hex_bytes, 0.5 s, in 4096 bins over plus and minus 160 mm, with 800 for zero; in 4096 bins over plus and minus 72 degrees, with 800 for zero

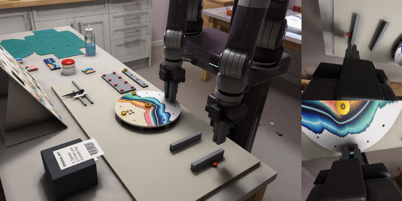R 89 510 884, 0 100 -1, -56 1 83, 16. L 204 467 584, -1 100 -1, -57 0 82, 3. Base. Camera 562, 1 51 86, 100 -3 0

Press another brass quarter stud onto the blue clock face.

8037FB7E37FE80180EA86800800800800800800EED800800800
